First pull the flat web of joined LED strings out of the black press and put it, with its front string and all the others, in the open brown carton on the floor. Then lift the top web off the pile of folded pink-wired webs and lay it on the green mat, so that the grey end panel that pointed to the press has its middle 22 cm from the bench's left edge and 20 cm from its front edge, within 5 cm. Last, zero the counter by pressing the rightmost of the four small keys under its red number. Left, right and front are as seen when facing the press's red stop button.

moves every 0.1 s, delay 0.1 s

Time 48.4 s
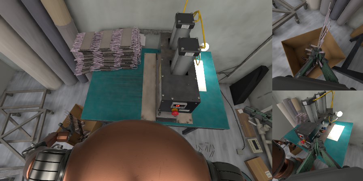C563 R625640297449550570580500559000e631673201 L348820320475582552590499544002e379686254

L500500500500500501500
hold
R500502500e501501498 L500502500e499502500
R500507500e501504496 L500506500500500500500e497505503
R500514500e501509495 L499513499e497511504
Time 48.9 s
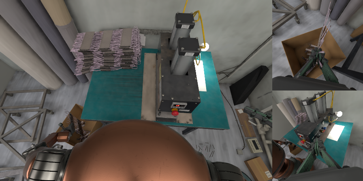C563 R625641297449550570580500559000e631673201 L348820320474582552590500544002e379686253

R500519500e500515496 L500520499e498518503
R500525500e499520496 L499525499e499523505
R500530500499500500500e497524496 L499530500e502526510
R500532500e496525496 L499531500e503527511
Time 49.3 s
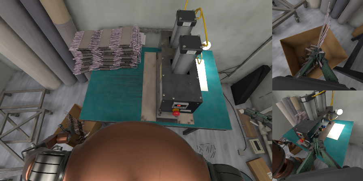C563 R625641294449550570580500559000e631671196 L348820317475582551590500544002e378686253

R500530501e496525497 L500530500e503527509
R500527500e497524498 L500528499e501526505
R500526500e497524499 L500526500e499525503
R500526500e497524499 L499525499499500500500e498524501
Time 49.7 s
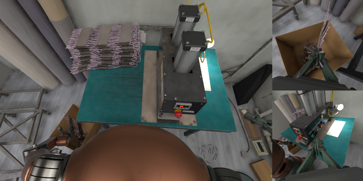C563 R625643290449550569581500559000e629671190 L348822312475582551590500544002e379686252

R500524500e498522499 L499524499e497523500
R500522500e499521499 L499522499e496522499
R500523500e498522500 L500523500e498523501
R500523500e498522500 L500523500e498523501
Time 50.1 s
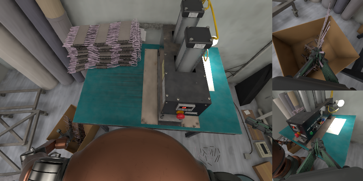C563 R624642285449550569581500559000e628670185 L347822307475583550590501544002e377685247

R500524500e497522500 L501524500e499524502
R500524500e497522499 L501524500e499524503
R500524500e497522500 L500524500501500500500e499523503
R500523500e497522500 L500523500e498523502
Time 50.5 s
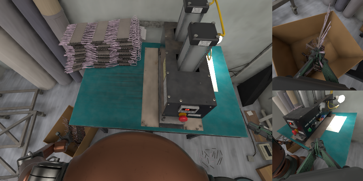C563 R624642279449551569581500559000e627669179 L347822301475583550590501544002e376685242

R500523500e497522500 L500523500e498523502
R500522500e497521500 L501523500e497522502
R500523500e496522500 L500524500e498523503
R500522500e496522500 L501524501e497523503
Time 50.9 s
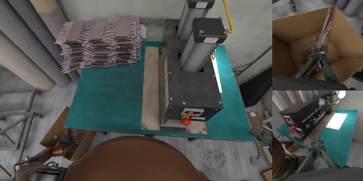C563 R624642273449550569581500559000e625668173 L346821295475582551590500544002e375684237

R499520499e497520500 L502521501e495520500
R499515499e499516500 L503515502501500499500e492515498
R500508499501500500500e499510499 L503509502e494509499
Le497503501
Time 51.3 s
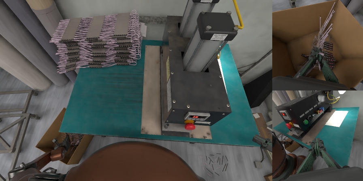C563 R623640265449550569581500559000e624666165 L345819288474582551589501545002e373682229

R500500499 L503501501
hold
hold
hold
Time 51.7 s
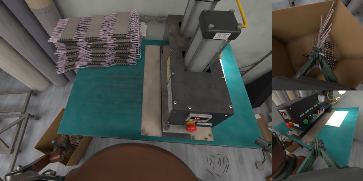C563 R623638264449550570581500559000e623665164 L345818287474582551589500545002e372681228

L502507500
L501514501
L501522502
L500526502
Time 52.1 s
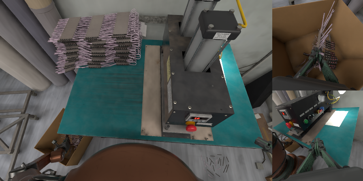C563 R623639264449550570581500559000e623665164 L345820287474581552590500544002e374683230

L499525501
L497519502499500500540
L497511504499500501540
L498504504499500501540
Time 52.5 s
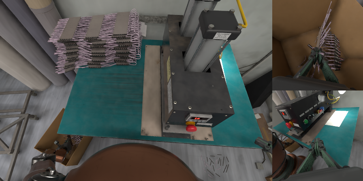C563 R623639264449550570581500559000e624665164 L345829288475582552590499544007e387692241

L499501502499500501539
hold
hold
hold
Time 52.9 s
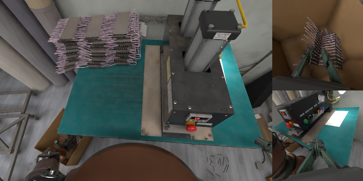C563 R623639264449550570581500559000e624665164 L345829289475582552590500544041e390694243

hold
hold
hold
hold
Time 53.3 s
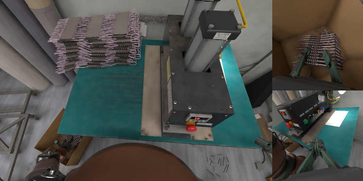C563 R623639264449550570581500559000e624665164 L345829288474582552590500544050e390694243

hold
Le502500501
R500496500e501496500 L500496500e503497501
R500490499e501491499 L500490501e504492500
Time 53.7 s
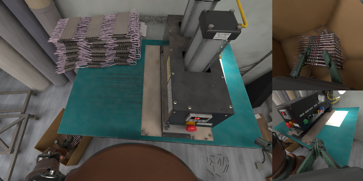C563 R623639264449550570581500559000e623665164 L345829288474582552590500544050e391694243

R500482499e503483498 L500482502e506485500
R500476498e504478497 L500475502e500477497
R500470499e506473497 L500469501e487467492
R500469499e507472498 L500466502501500500500e482463490
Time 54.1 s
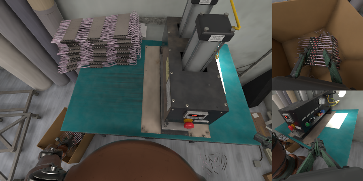C563 R623638268449550570581500559000e625667168 L345829295475582552590500544050e392696248

R500471500e505473498 L501467505e489467493
R500473500e504474498 L502467509502500499500e495470496
R500474500e503475497 L502467512503500499500e500472499
R500475500e503475497 L501468511503500500500e500473499
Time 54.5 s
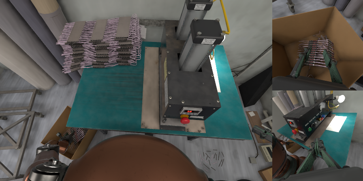C563 R624638276449550570580500559000e628667175 L346827304475581553590499544050e388693253

R500475500e503476498 L501469510503500500500e500474499
R500476501e503477498 L501470510e500474499
R500477500e502477498 L500470509502500500500e503475500
R500477500e501477498 L500470509502500500500e504475501
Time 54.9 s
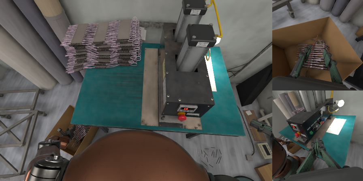C563 R624638281449550570581500559000e629666180 L346825313475579556590498544050e388691258

R500476500e502476498 L501470509502500500500e503475500
R500475501e503475498 L501469509502500500500e500473499
R500478501e502476497 L501472507502500500500e507477501
R500483501e499479497 L500478505e536492509
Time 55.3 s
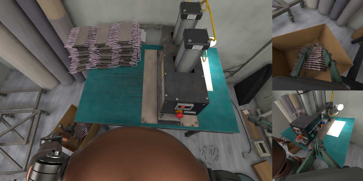C563 R625638287449550570580500559000e631666185 L347823322475578558590496544050e389691263

Re498486497 L501487504e537500509
hold
hold
hold
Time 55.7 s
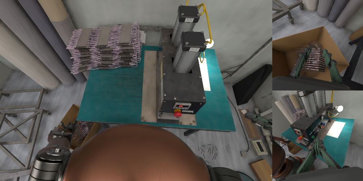C563 R625641291449550570580500559000e630667187 L347824327475577559590496544050e399695269

hold
hold
L500499500500500500503e495498499
L500495499e470486492
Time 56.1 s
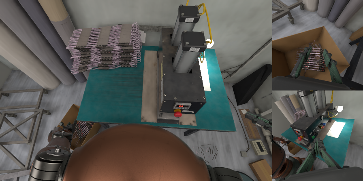C563 R625641291449550570581500559000e631667187 L347824327475577559590496544050e399696269

R500499500 L499487498500501500500e449474485
L499480499501502500504e444469480
L500469500501503500500e443465473
L501458501502504500500e443460465
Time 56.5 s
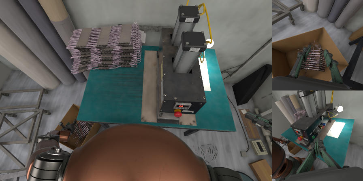C563 R625640291449550570581500559000e631667187 L347820326475577559590496543057e386689265

L499445501502505500506e444454460
L500432502502507500500e446445460
L501421502503508501508e449436466
L502415502503508501500e453428476
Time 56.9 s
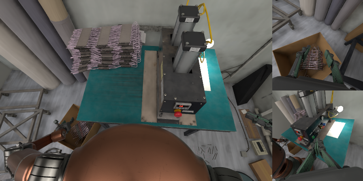C563 R625640291449550570581500559000e631667187 L347800326478576561592497538064e367673251

L502415500503508501507e460424486
L501415501503508501500e468422493
L501416501503508501507e475420497
L501416501503508501500
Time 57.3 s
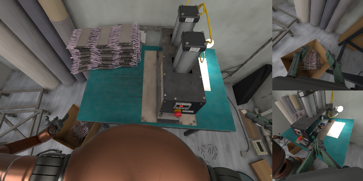C563 R625640291449550570581500559000e631667187 L347770326482574564596498529074e351647245

L502417501502508501507
L502416502502508501500
L504416504503508501506
L508418508503508500500
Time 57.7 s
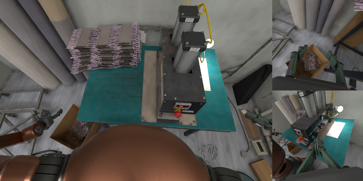C563 R625640291449550570581500559000e631667187 L347743326486573567598499522084e346617245

L513420513503507500504
L520423521502507500500
L523431524502506500500
L518454518501505500500e516462505
